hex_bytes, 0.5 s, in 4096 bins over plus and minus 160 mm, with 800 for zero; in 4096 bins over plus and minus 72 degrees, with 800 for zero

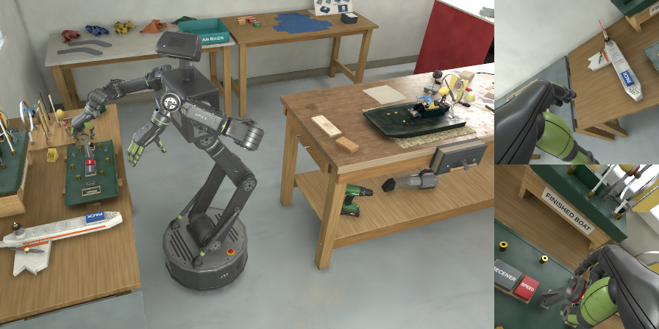R -755 1065 1531, -3 100 0, -95 -3 -30, 32, tips 16 14 124, 15 79 125, 6 43 69, -10 41 61, -22 41 55. L -342 844 1112, 0 100 0, 87 0 50, 96, tips 15 12 123, 21 -106 124, 4 -106 125, -13 -107 122, -28 -104 102. Base. Camera 1231, 1 62 78, 100 -1 0

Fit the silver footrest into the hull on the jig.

53B8A46D6875789667AAB7F27FE8008008008008007F87F48017F183E7FB80280B8008037FF800800800000800800800800800800800800800800800800800800800800800800
